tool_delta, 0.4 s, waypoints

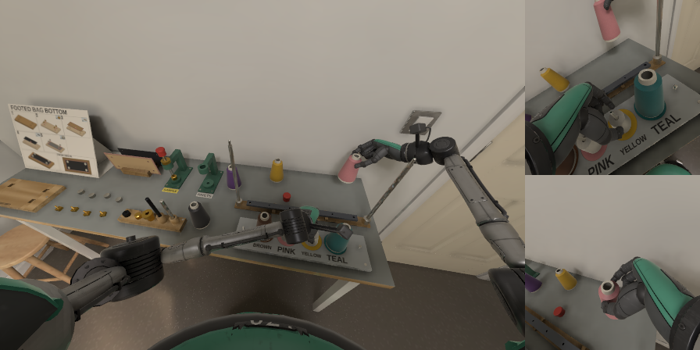R 334 406 484, -71 70 5, 6 -1 100, 25, tips 14 19 124, 15 72 125, 6 44 63, -10 42 56, -22 42 51. L 164 531 272, 25 96 -8, -31 1 -95, 25, tips 14 -18 124, 15 -71 125, 7 -45 63, -10 -43 56, -22 -41 51. Base. Head 4 44. Camera 596, 0 71 71, 100 0 0

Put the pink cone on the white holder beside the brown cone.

R582470453504501497485t502517497i502483496m500500500r500501500l500500500 L487473428499512500520t500512500i500484500m500501509r500503508l501502505 B500500500
